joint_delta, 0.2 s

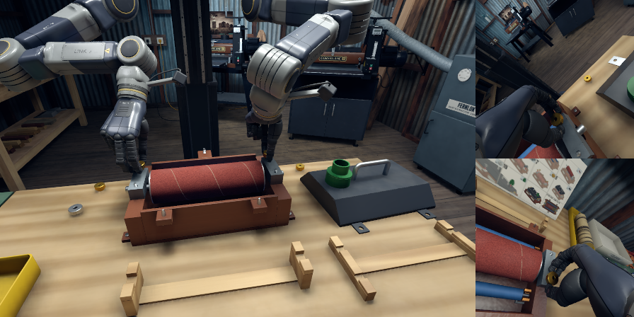R joints 50 61 -105 119 21 -91 89, 423 -154 120, 0 0 -100, 96 -29 0, 21, tips 15 28 124, 23 65 126, 6 64 125, -10 43 56, -22 41 51. L joints 21 81 -102 67 107 -105 -144, 426 146 119, 0 0 -100, 98 -19 0, 21, tips 15 -29 124, 24 -65 126, 7 -65 126, -10 -43 56, -22 -42 51. Torso joints 677. Base. Camera 936 -27 397, -86 16 -48, 19 98 0

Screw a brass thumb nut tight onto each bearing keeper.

R604600445517587771270505t500498500i500503500m500503500r500500500l501499501 L576481530512559569694505t501502500i500497500m500497499r500501500l500500500 T498 B500500500
